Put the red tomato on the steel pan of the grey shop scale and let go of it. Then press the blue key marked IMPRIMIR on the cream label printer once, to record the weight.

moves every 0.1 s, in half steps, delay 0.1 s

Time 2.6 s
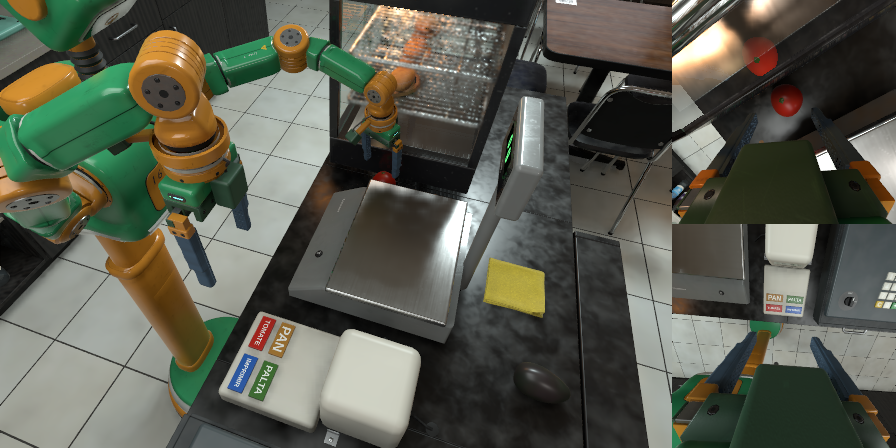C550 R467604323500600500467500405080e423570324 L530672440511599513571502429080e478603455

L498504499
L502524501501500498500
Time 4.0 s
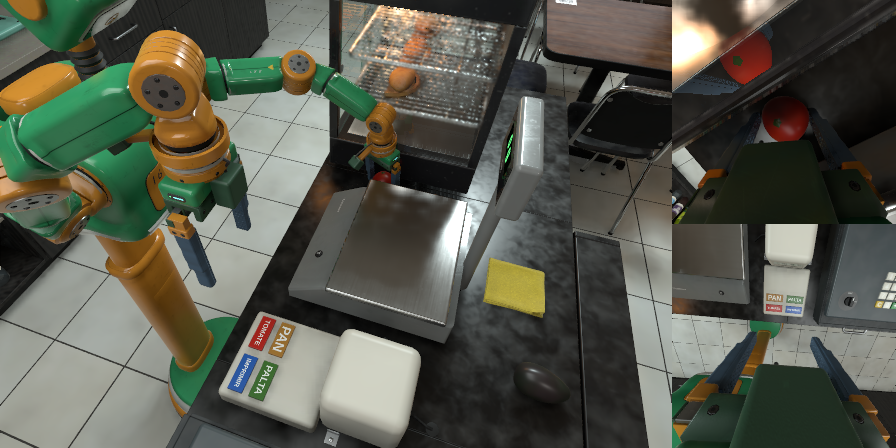C550 R467604323500600500467500405080e423570324 L533691442512598514571502429070e480614450

L497500501500500500497
hold
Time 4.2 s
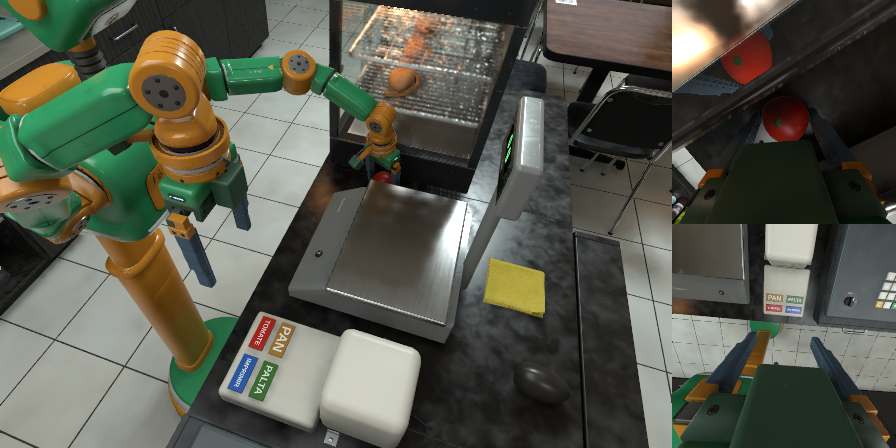C550 R467604323500600500467500405080e423570324 L533691442512598514571502429069e480614450

L496498500500500500497
hold
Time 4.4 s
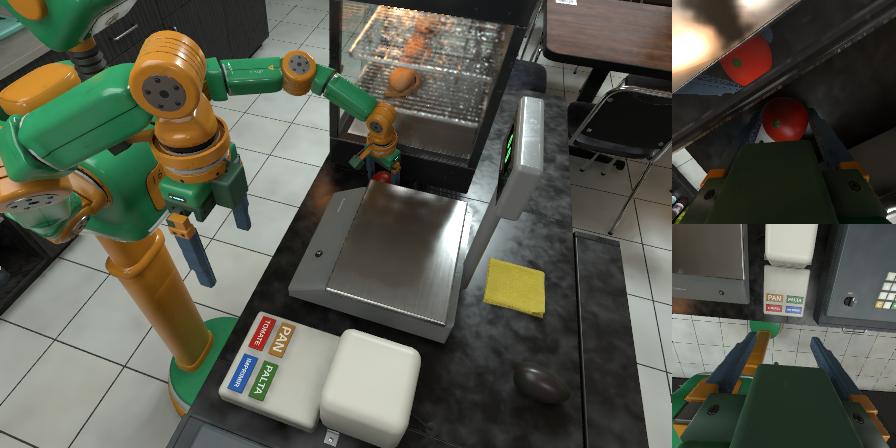C550 R467604323500600500467500405080e423570324 L533691442512598514571502429065e480614450

L496498500500500500497
hold
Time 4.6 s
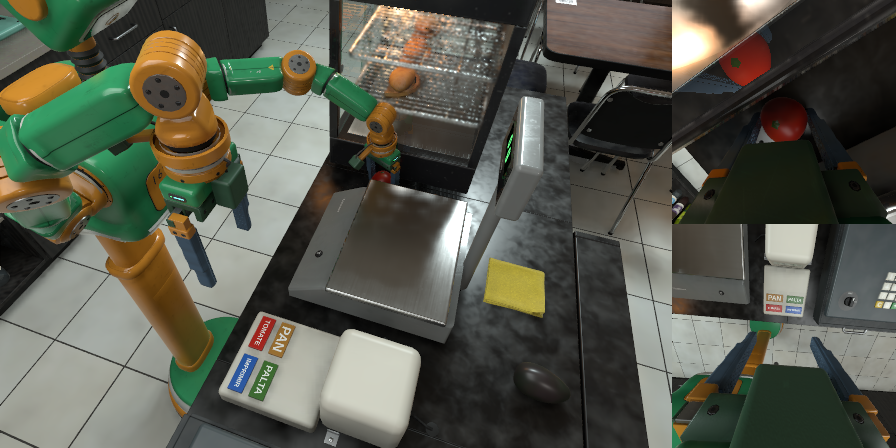C550 R467604323500600500467500405080e423570324 L533691442512598514571502429065e480614450

L498492496500500500497
L500468491499500497497
